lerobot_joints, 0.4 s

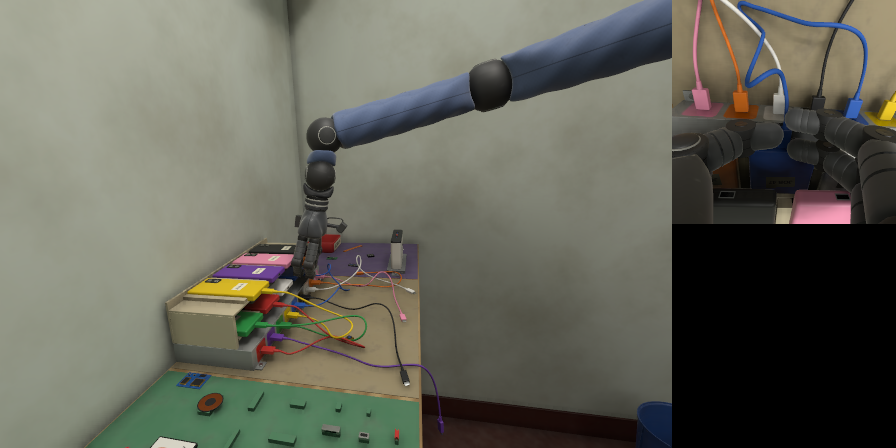R joints 82 26 -97 65 -66 -4 22, 984 -176 870, 16 9 -98, -30 95 4, 2, tips 0 -12 159, 15 10 162, -15 14 162. Torso joints 802. Base. Camera 495 499 1200, 49 -84 -23, -87 -49 -5
{"j1.pos": 81.6, "j2.pos": 26.1, "j3.pos": -97.5, "j4.pos": 65.4, "j5.pos": -65.9, "j6.pos": -4.4, "j7.pos": 21.5, "grip.pos": 1, "thumb_x.pos": 0.0, "thumb_y.pos": -12.3, "thumb_z.pos": 158.8, "index_x.pos": 15.2, "index_y.pos": 10.1, "index_z.pos": 161.6, "middle_x.pos": -15.2, "middle_y.pos": 14.2, "middle_z.pos": 161.8, "t1.pos": 801.8, "forward.pos": 0.0, "left.pos": 0.0, "turn_left.pos": 0.0}

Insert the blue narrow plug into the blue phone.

{"j1.pos": 81.6, "j2.pos": 26.1, "j3.pos": -97.4, "j4.pos": 65.6, "j5.pos": -65.8, "j6.pos": -4.6, "j7.pos": 21.7, "grip.pos": 7, "thumb_x.pos": 0.0, "thumb_y.pos": -20.4, "thumb_z.pos": 158.8, "index_x.pos": 15.2, "index_y.pos": 18.1, "index_z.pos": 159.6, "middle_x.pos": -15.2, "middle_y.pos": 19.1, "middle_z.pos": 159.8, "t1.pos": 801.8, "forward.pos": 0.1, "left.pos": 0.0, "turn_left.pos": 0.0}
